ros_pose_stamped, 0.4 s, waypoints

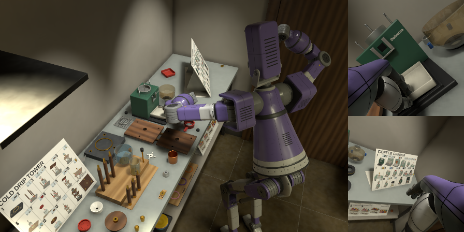R 423 -251 401, 0 0 -100, 99 16 0, 96, tips 15 -12 123, 21 106 124, 4 106 125, -12 107 122. L 572 305 45, 12 24 -96, -76 -60 -24, 0, tips 15 -40 124, 23 -53 126, 6 -53 125, -10 -43 56. Base. Camera -839 984 1313, 69 -35 -64, -45 -89 1
right_pose: {position: {x: 0.4225, y: -0.2510, z: 0.4010}, orientation: {x: 0.650, y: 0.760, z: 0.000, w: 0.000}}
right_gripper: {position: 0.0960}
right_thumb: {thumb_x: 0.0150, thumb_y: -0.0121, thumb_z: 0.1230}
right_index: {index_x: 0.0211, index_y: 0.1057, index_z: 0.1242}
right_middle: {middle_x: 0.0040, middle_y: 0.1064, middle_z: 0.1253}
right_ring: {ring_x: -0.0125, ring_y: 0.1068, ring_z: 0.1216}
left_pose: {position: {x: 0.5716, y: 0.3053, z: 0.0450}, orientation: {x: -0.894, y: 0.427, z: -0.004, w: 0.135}}
left_gripper: {position: 0.0000}
left_thumb: {thumb_x: 0.0151, thumb_y: -0.0401, thumb_z: 0.1238}
left_index: {index_x: 0.0230, index_y: -0.0526, index_z: 0.1258}
left_middle: {middle_x: 0.0060, middle_y: -0.0533, middle_z: 0.1253}
left_ring: {ring_x: -0.0099, ring_y: -0.0429, ring_z: 0.0556}
base: {forward: 0.0000, left: 0.0000, turn_left: 0.000}

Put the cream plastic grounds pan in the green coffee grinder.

right_pose: {position: {x: 0.4226, y: -0.2511, z: 0.4010}, orientation: {x: 0.650, y: 0.760, z: 0.000, w: 0.000}}
right_thumb: {thumb_x: 0.0149, thumb_y: -0.0120, thumb_z: 0.1231}
right_index: {index_x: 0.0211, index_y: 0.1056, index_z: 0.1243}
right_middle: {middle_x: 0.0039, middle_y: 0.1063, middle_z: 0.1253}
right_ring: {ring_x: -0.0126, ring_y: 0.1067, ring_z: 0.1216}
left_pose: {position: {x: 0.5793, y: 0.3023, z: 0.0423}, orientation: {x: -0.894, y: 0.426, z: -0.008, w: 0.142}}
left_thumb: {thumb_x: 0.0180, thumb_y: -0.0574, thumb_z: 0.1167}
left_index: {index_x: 0.0210, index_y: -0.0417, index_z: 0.1218}
left_middle: {middle_x: 0.0053, middle_y: -0.0446, middle_z: 0.1212}
left_ring: {ring_x: -0.0099, ring_y: -0.0430, ring_z: 0.0555}
base: {forward: -0.0001, left: 0.0000, turn_left: 0.000}
